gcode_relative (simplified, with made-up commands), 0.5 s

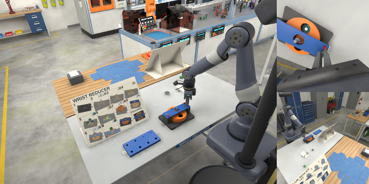R 389 106 84, 0 0 -100, 73 -69 0, 8. Base. Camera -297 797 834, 74 -37 -56, -49 -87 -8

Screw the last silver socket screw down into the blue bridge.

G91 G1 X-1.2 Y4.5 Z-0.2 A-0.1 B-0.2 C-55.5 S0.1
